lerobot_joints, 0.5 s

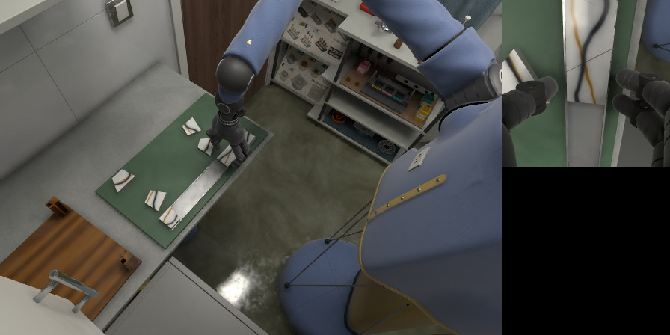R joints 110 20 -118 116 -63 8 15, 648 -16 53, 0 0 -100, -98 20 0, 61, tips 0 -42 177, 15 41 178, -15 41 178. Torso joints 723. Base. Camera 388 507 985, 15 -47 -87, -90 -44 8
{"j1.pos": 110.2, "j2.pos": 20.1, "j3.pos": -118.2, "j4.pos": 115.7, "j5.pos": -63.3, "j6.pos": 8.0, "j7.pos": 14.6, "grip.pos": 40, "thumb_x.pos": 0.0, "thumb_y.pos": -42.4, "thumb_z.pos": 176.6, "index_x.pos": 15.2, "index_y.pos": 41.0, "index_z.pos": 178.1, "middle_x.pos": -15.2, "middle_y.pos": 41.2, "middle_z.pos": 177.9, "t1.pos": 722.6, "forward.pos": 0.0, "left.pos": 0.0, "turn_left.pos": 0.0}

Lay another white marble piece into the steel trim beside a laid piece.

{"j1.pos": 109.8, "j2.pos": 21.8, "j3.pos": -116.2, "j4.pos": 109.8, "j5.pos": -66.3, "j6.pos": 10.8, "j7.pos": 40.4, "grip.pos": 45, "thumb_x.pos": 0.0, "thumb_y.pos": -45.7, "thumb_z.pos": 176.5, "index_x.pos": 15.2, "index_y.pos": 44.0, "index_z.pos": 178.1, "middle_x.pos": -15.2, "middle_y.pos": 44.1, "middle_z.pos": 177.9, "t1.pos": 722.4, "forward.pos": -0.1, "left.pos": 0.1, "turn_left.pos": 0.0}
